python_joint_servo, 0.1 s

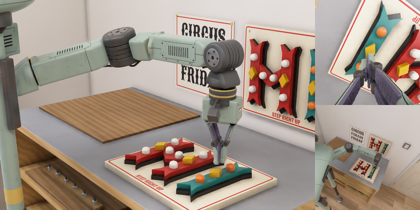R joints 50 105 93 67 75 93 61, 298 -625 85, 0 0 -100, -5 100 0, 0. Torso joints 615. Base. Camera -750 -964 556, 86 42 -30, 43 -90 -1
arm.servo_j([0.864, 1.830, 1.631, 1.164, 1.310, 1.620, 1.069])
arm.gripper.move(0.000)
torso.move(0.615)
base.move(0.000, 0.000, 0.000)

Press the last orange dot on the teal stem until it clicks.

arm.servo_j([0.876, 1.810, 1.646, 1.084, 1.326, 1.619, 1.139])
